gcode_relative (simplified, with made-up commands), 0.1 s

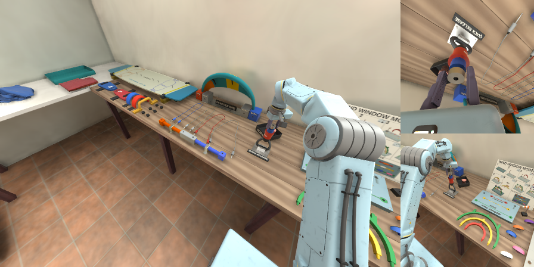R 630 266 1016, -1 0 -100, -71 71 0, 38. Base. Camera 5 234 1460, 58 44 -69, 60 -80 0

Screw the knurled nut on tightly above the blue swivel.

G91 G1 X-2.2 Y-3.2 Z0.5 A-0.1 B0.2 C11.7 S37.9
